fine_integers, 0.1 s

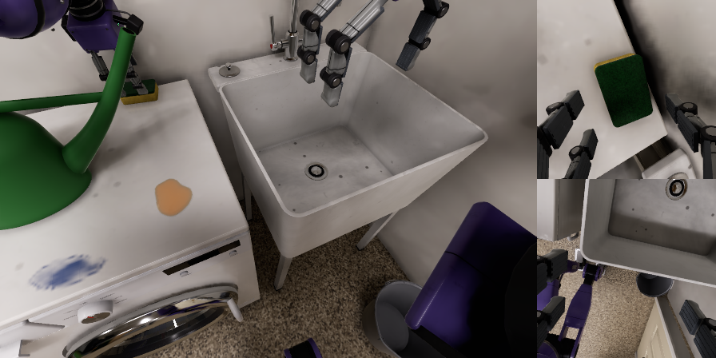R 411 -262 533, 0 0 -100, 0 -100 0, 128. L 870 71 376, 27 -6 -96, 94 -20 27, 92. Camera 195 -29 704, 54 -24 -81, -40 -92 0
41121,-26237,53296,-31413,13,-17,12791,86981,7074,37550,22703,18299,2553,9177

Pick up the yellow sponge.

41137,-26252,53286,-31409,9,-12,12796,87558,7170,34950,22659,18255,2617,7980
